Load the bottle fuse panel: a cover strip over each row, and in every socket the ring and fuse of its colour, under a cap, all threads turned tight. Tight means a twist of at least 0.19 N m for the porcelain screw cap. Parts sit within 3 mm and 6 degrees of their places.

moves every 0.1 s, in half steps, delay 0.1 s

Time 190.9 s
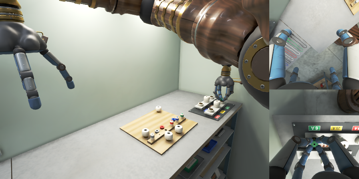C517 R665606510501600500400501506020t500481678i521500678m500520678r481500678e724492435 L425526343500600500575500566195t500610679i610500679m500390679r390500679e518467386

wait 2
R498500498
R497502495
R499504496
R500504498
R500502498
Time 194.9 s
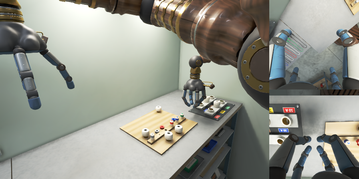C517 R588599468501600500400501506034t500473679i527500679m500527679r474500679e681489466 L425526343500600500575500566195t500610679i610500679m500390679r390500679e519467387

R431502458e432516528
R447506467e447518520
R466510477e465518514
R480512486e476516510
R491506494
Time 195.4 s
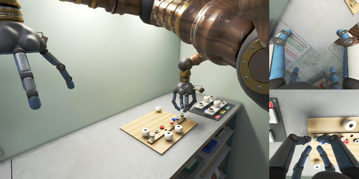C517 R572601460501600500400501506034t500473679i527500679m500527679r474500679e668493472 L425526343500600500575500566195t500610679i610500679m500390679r390500679e519467386

R496500497
hold
R501498496
hold
hold
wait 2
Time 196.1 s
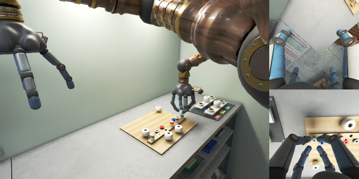C517 R571601459501600500400501505034t500473679i527500679m500527679r474500679e668493472 L425526343500600500575500566195t500610679i610500679m500390679r390500679e519467387

R500504498 Le498512498
R500512498
R501520496
R500524498
R501526496
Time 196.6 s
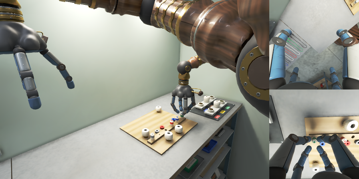C517 R572606459501600499400501506034t500473679i527500679m500527679r474500679e667497472 L425526343500600500575500566195t500610679i610500679m500390679r390500679e519468386

R500522498
R500514498
R501506496
R498502498
R498500498
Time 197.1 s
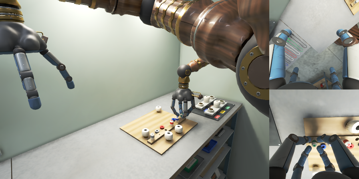C517 R572610459501600500400501505034t500473679i527500679m500527679r474500679e667500472 L425526343500600500575500566195t500610679i610500679m500390679r390500679e519468386

hold
Rt500502500i498500500m500498500r502500500
Rt500508500i492500500m500492500r508500500
Rt500512500i488500500m500488500r512500500
Rt500507500i494500500m500494500r506500500
Rt500504498i493500497m500493497r507500497
